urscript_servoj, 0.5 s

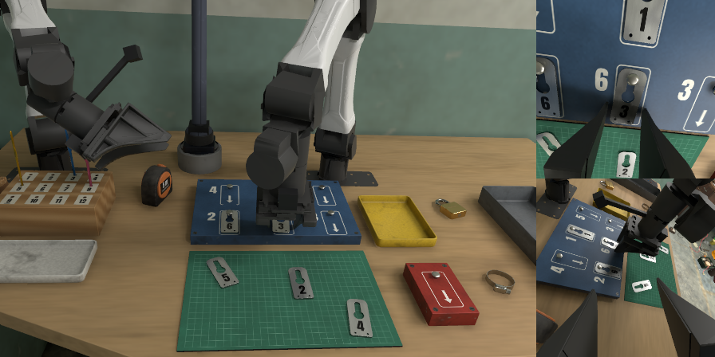R joints 27 -25 142 18 49 106, 252 -42 175, 19 83 -53, 81 18 56, 75. L joints 28 10 115 56 90 24, 279 162 32, -1 0 -100, 7 100 0, 43. Camera 929 65 478, -87 9 -48, 7 100 5
servoj([0.4674, -0.4383, 2.4713, 0.3120, 0.8548, 1.8436]) # right
rq_move(0) # right
servoj([0.4937, 0.1701, 2.0027, 0.9784, 1.5696, 0.4215]) # left
rq_move(109) # left

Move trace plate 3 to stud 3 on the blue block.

servoj([0.4944, 0.1693, 2.0035, 0.9750, 1.5672, 0.4157]) # left
rq_move(174) # left
